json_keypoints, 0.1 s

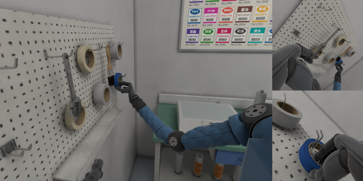R 672 -653 448, 98 -14 11, -17 -87 46, 12, tips 16 30 124, 25 59 125, 6 60 124, -14 43 57. L 389 102 542, -18 -98 -13, -98 18 -3, 96, tips 17 13 122, 29 -106 124, 6 -107 125, -18 -107 121. Camera 334 275 762, 22 -92 -33, -97 -23 -1
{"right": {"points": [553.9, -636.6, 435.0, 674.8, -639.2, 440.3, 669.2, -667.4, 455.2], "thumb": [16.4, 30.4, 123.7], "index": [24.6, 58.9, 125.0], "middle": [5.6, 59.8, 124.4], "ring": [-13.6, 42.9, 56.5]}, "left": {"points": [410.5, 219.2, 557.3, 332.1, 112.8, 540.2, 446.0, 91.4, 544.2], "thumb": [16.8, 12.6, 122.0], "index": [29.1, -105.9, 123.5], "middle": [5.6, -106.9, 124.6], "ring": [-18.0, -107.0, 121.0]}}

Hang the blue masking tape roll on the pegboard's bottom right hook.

{"right": {"points": [554.0, -636.4, 434.8, 675.1, -637.8, 439.4, 669.1, -668.4, 455.6], "thumb": [16.4, 29.4, 123.7], "index": [24.6, 60.5, 125.3], "middle": [5.6, 61.4, 124.5], "ring": [-13.5, 43.0, 56.5]}, "left": {"points": [410.5, 219.1, 557.3, 332.2, 112.7, 540.2, 446.1, 91.4, 544.3]}}
